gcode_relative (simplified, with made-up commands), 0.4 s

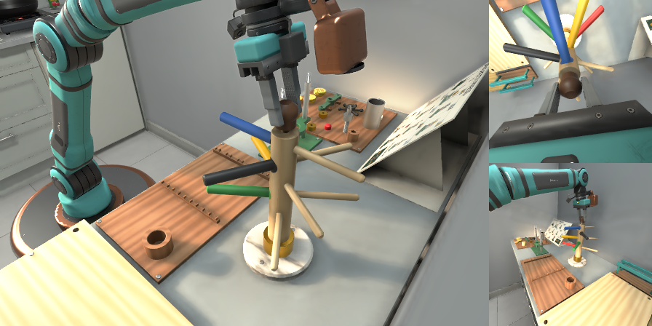R 890 200 335, 28 3 -96, -12 99 0, 40. Camera 1182 -145 580, -60 52 -61, 67 74 -2

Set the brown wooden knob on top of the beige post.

G91 G1 X0.8 Y0.0 Z-14.6 A0.0 B0.0 C0.0 S30.1
